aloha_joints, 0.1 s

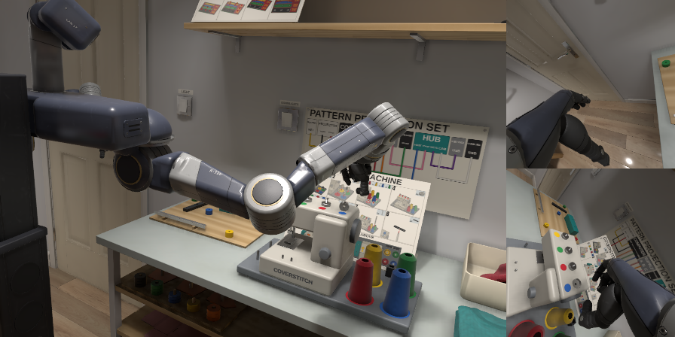R joints 90 87 -50 52 102 -97 -73, 383 -628 294, 21 -10 -97, 80 59 11, 25, tips 16 19 106, 17 74 108, 7 43 74, -10 40 66, -22 39 60. L joints 57 95 -72 109 -116 99 -104, 489 270 251, 0 0 -100, -86 -50 0, 96, tips 15 12 123, 21 -106 124, 4 -106 125, -13 -107 122, -28 -104 102. Torso joints 542. Base. Camera -583 -720 579, 90 35 -25, 37 -93 6
[1.002, 1.654, -1.249, 1.903, -2.033, 1.726, -1.819, 1.00, 0.015, 0.012, 0.123, 0.021, -0.106, 0.124, 0.004, -0.106, 0.125, -0.013, -0.107, 0.122, -0.028, -0.104, 0.102, 1.573, 1.519, -0.869, 0.914, 1.784, -1.692, -1.279, 0.26, 0.016, 0.019, 0.106, 0.017, 0.074, 0.108, 0.007, 0.043, 0.074, -0.010, 0.040, 0.066, -0.022, 0.039, 0.060, 0.542, 0.000, 0.000, 0.000]

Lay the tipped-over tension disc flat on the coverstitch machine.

[1.002, 1.655, -1.248, 1.902, -2.032, 1.726, -1.819, 1.00, 0.015, 0.012, 0.123, 0.021, -0.106, 0.124, 0.004, -0.106, 0.125, -0.013, -0.107, 0.122, -0.028, -0.104, 0.102, 1.574, 1.506, -0.869, 0.898, 1.833, -1.716, -1.446, 0.26, 0.016, 0.019, 0.106, 0.017, 0.075, 0.107, 0.007, 0.043, 0.074, -0.010, 0.040, 0.066, -0.021, 0.039, 0.060, 0.542, 0.000, 0.000, 0.000]
